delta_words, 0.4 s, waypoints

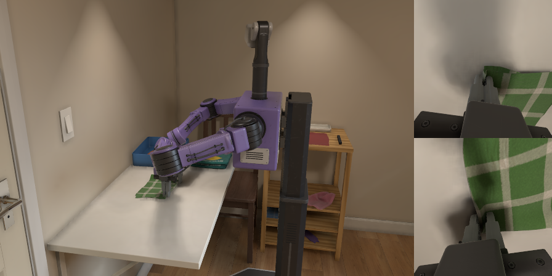R -139 730 1627, 0 100 1, -98 -1 21, 14. L -177 730 1485, -1 100 0, -98 -1 21, 5. Base. Camera 1526, 0 31 95, 100 0 0

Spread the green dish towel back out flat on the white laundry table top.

R left 7 down 1 away 2 tipaway 0 close 7 L left 5 down 3 away 1 tipaway 0 open 2 B500500500
